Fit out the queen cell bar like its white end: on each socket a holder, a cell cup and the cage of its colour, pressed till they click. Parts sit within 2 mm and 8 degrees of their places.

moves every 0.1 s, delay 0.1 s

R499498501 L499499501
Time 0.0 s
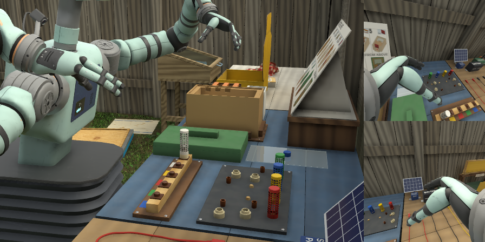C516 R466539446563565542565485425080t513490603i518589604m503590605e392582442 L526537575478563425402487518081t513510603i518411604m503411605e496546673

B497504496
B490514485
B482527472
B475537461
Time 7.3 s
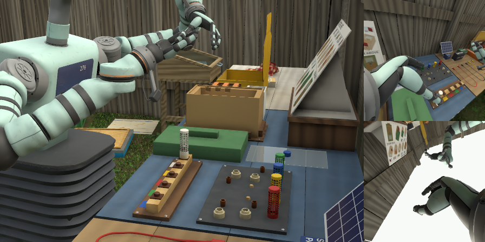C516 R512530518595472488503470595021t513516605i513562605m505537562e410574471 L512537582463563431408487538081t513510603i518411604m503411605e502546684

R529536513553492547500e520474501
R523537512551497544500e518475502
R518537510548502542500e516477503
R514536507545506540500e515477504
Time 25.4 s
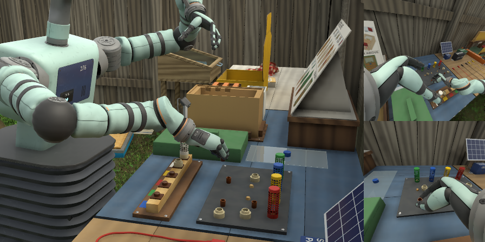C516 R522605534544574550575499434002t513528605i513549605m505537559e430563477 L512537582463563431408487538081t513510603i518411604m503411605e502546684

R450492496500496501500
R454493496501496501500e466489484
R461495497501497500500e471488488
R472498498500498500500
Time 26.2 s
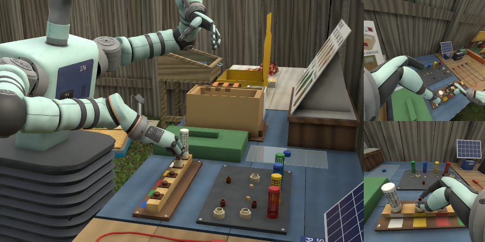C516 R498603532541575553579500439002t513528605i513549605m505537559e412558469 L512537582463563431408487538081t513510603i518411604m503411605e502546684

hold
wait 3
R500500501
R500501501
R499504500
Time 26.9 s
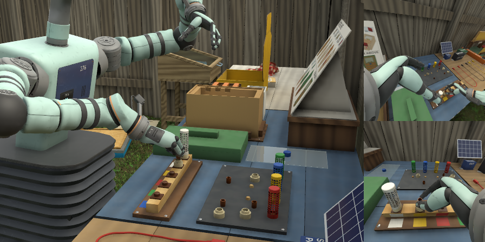C516 R498603532540575553579500439002t513528605i513549605m505537559e412558469 L512537582463563431408487538081t513510603i518411604m503411605e502546684

R499505500
R499503501
hold
hold
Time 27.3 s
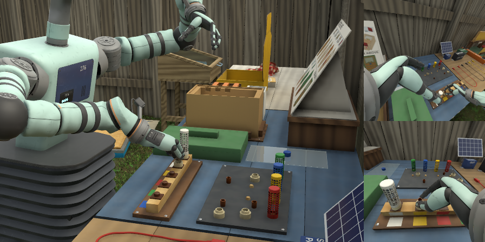C516 R498605532541575553579500439002t513528605i513549605m505537559e412559469 L512537582463563431408487538081t513510603i518411604m503411605e502546684

hold
R499499500t500502500i500499500
Rt500499500i500499500
Ri500501500
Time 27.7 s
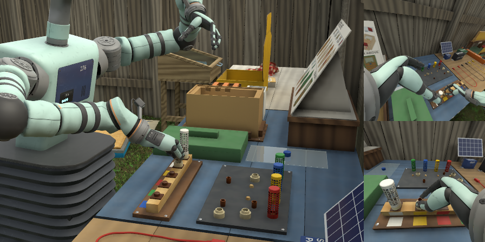C516 R498605532540575553579500439003t513527605i513549606m505537559e412559469 L512537582463563431408487538081t513510603i518411604m503411605e502546684

Rt500498500i500502500
Rt500498500i500503500
Rt500497500i500503500
Ri499504500m500500501
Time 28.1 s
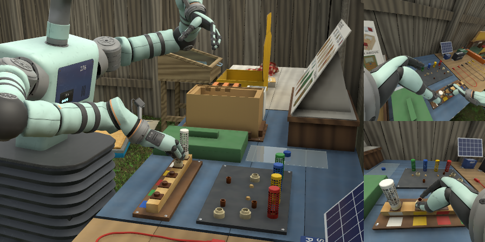C516 R498605532540575553579500439006t513525605i513552605m505537559e412559469 L512537582463563431408487538081t513510603i518411604m503411605e502546684

Rm500500502
hold
Ri500501500m500500502
R500494500t500496500i500505500
R500486500t500492500i500508500
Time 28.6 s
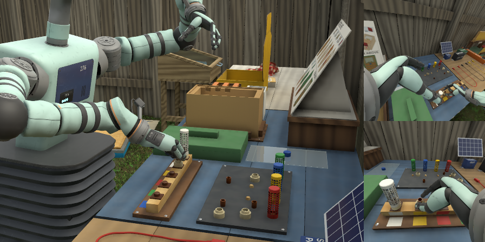C516 R498605532540575553579500439009t513523605i513555605m505537562e412559469 L512537582463563431408487538081t513510603i518411604m503411605e502546684

R509482493500501500500t500493500
R524483480500503500500
R534487472500504500500
R537491469500505499500
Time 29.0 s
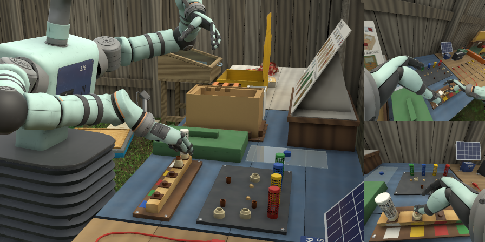C516 R506598526542575552578500437020t513516605i513562605m505537562e414555470 L512537582463563431408487538081t513510603i518411604m503411605e502546684

R538493468500505499500e515497505
R538495468500504499500e518497507
R538496468500505499500
R538498469500505500500
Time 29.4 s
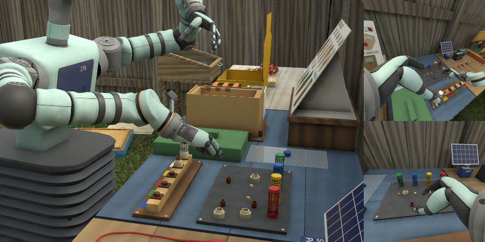C516 R523596512545574550573500432021t513516605i513563605m505537562e421554472 L512537582463563431408487538081t513510603i518411604m503411605e502546684

R538500469500505500500
R538500468499505499500
R535501470499505499500
R532501474499504499500
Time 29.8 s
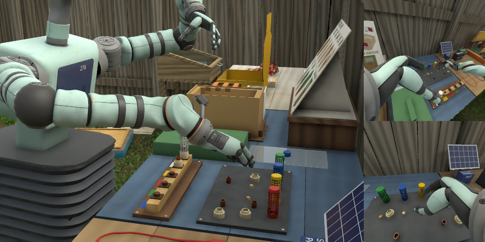C516 R540597498549574547569501427021t513516605i513563605m505537562e431556478 L512537582463563431408487538081t513510603i518411604m503411605e502546684

R524501480499503499500
R515502487
R507502493
R502500498500501500500
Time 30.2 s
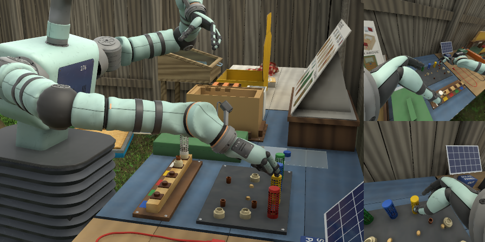C516 R550598490550574545566500425021t513516605i513563605m505537562e438558482 L512537582463563431408487538081t513510603i518411604m503411605e502546684

hold
hold
R503507505e508503506
R508514509
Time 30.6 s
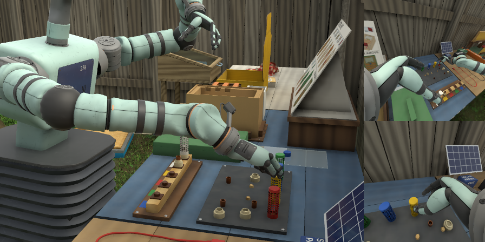C516 R550598489551574544566500425021t513516605i513563605m505537562e439558483 L512537582463563431408487538081t513510603i518411604m503411605e502546684

R508512509
R505507506
R501503503
hold
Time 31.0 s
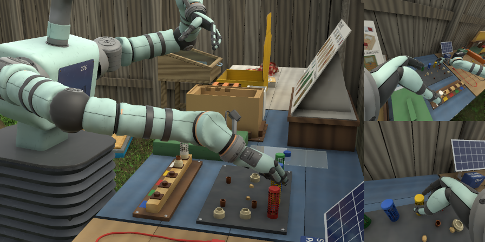C516 R554604492550574544566500425021t513516605i513563605m505537562e442561486 L512537582463563431408487538081t513510603i518411604m503411605e502546684

hold
R498498501t500505500i500497500
Rt500507500i500494500
hold
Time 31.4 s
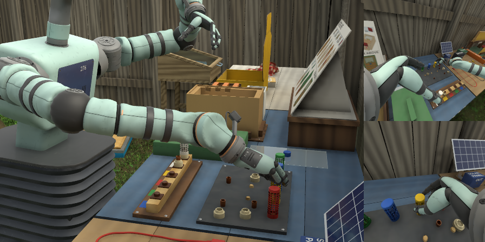C516 R554604492551574544566500425018t513518605i513561606m505537562e442561486 L512537582463563431408487538081t513510603i518411604m503411605e502546684

Rt500505500i500494500
Rt500505500i500494500
Rt500502500i500496500
Rt501504499i501495499
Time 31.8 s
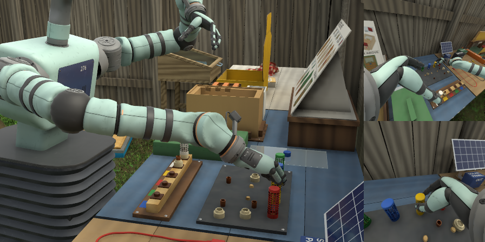C516 R554604492551574544566500425010t513523605i513556606m505537562e442561486 L512537582463563431408487538081t513510603i518411604m503411605e502546684

Rt501507498i501493498m500500497
R498497501
R498490501t500509498i501491498
R495482503m500500497
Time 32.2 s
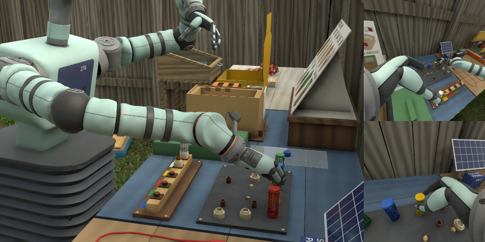C516 R554603493550574544566500425009t513524605i513555606m505537560e442560485 L512537582463563431408487538081t513510603i518411604m503411605e502546684

R481481513500498500500
R466483523500496500500m500500497
R458486528500495500500
R456489530500495500500m500500498e473489483
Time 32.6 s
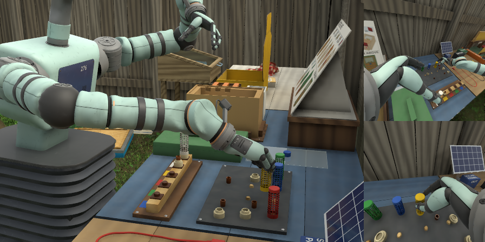C516 R544596499549574546568500427009t512524605i513555606m506537557e432555478 L512537582463563431408487538081t513510603i518411604m503411605e502546684

R456490531501495500500
R456491531501495501500
R456492530500495501500
R456492531500495501500
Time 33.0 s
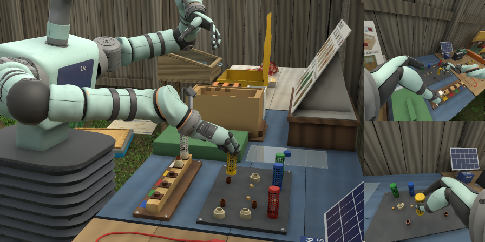C516 R525592513546574549573499432009t512524605i513555606m506537555e421552472 L512537582463563431408487538081t513510603i518411604m503411605e502546684

R457493531501495501500
R457494530501495501500e483491495
R461495528500495501500
R466496524500496501500
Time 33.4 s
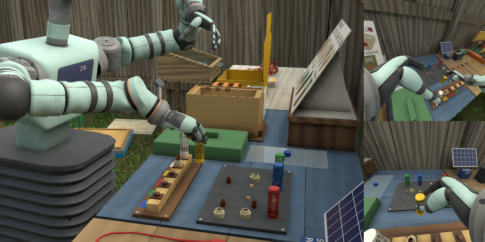C516 R507589526543574552577500437009t512524605i513555606m506537555e413548470 L512537582463563431408487538081t513510603i518411604m503411605e502546684

R476499517
R486500510
R493500505
R497499502500499500500
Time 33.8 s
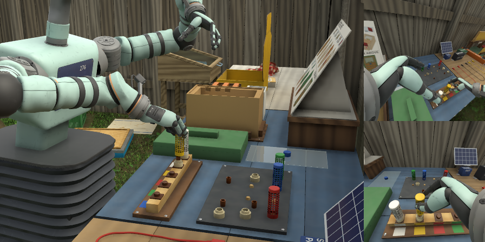C516 R498589532541574553579500438009t512524605i513555606m506537555e411548469 L512537582463563431408487538081t513510603i518411604m503411605e502546684

hold
hold
hold
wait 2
R499501500500500498500
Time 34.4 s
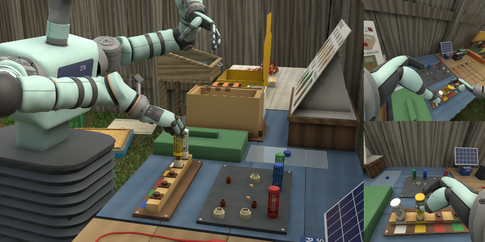C516 R498589532541574553579500439009t512524605i513555606m506537555e411548469 L512537582463563431408487538081t513510603i518411604m503411605e502546684

R498504500500500497500
R498506500
R499507501
R499507501t502508498m500501499
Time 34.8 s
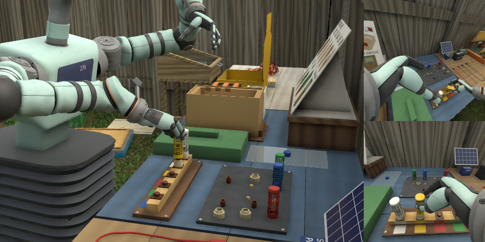C516 R498592532543573553579498439009t512524605i513555606m506537555e411551469 L512537582463563431408487538081t513510603i518411604m503411605e502546684

R499505500
hold
hold
R499499501
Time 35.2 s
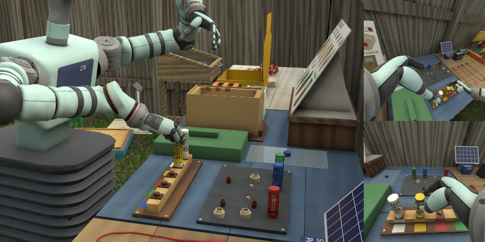C516 R498594532543573553579498439010t513524605i513555606m506538554e411552469 L512537582463563431408487538081t513510603i518411604m503411605e502546684

hold
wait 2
Rt500504499i500496499
Rt499500500i500499500
Rt500499500i500501500
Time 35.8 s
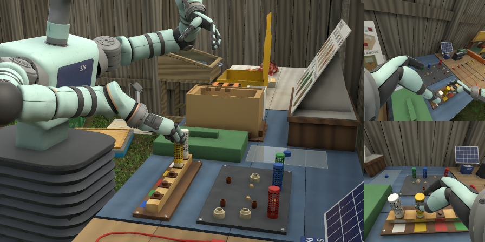C516 R498594532543573553579498439010t513523605i513555606m506538554e411552469 L512537582463563431408487538081t513510603i518411604m503411605e502546684

Rt500499500i500502500
Rt500498500i500502500
Rt500497500i500503500
Rt500496500i500505500m500500502
Ri500503500m500500505
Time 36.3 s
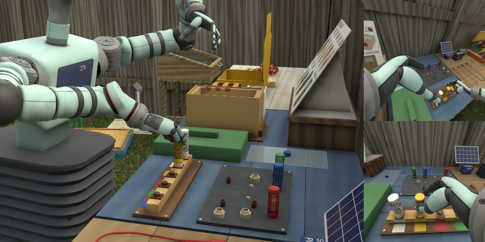C516 R498594532543573553579498439016t513519605i513559606m506538555e411552469 L512537582463563431408487538081t513510603i518411604m503411605e502546684

Rt500499499i500501499
Rm500500505
Rm500499503
Rm500499503
R499492501
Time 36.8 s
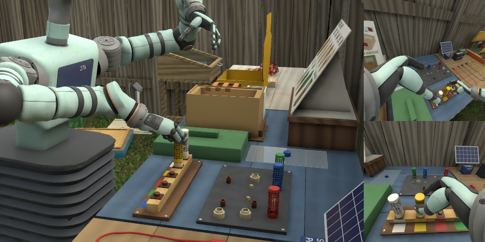C516 R498594532543573553579498439017t513519604i513560605m506537561e411552469 L512537582463563431408487538081t513510603i518411604m503411605e502546684

R499481501
R500480501
R499489501
hold
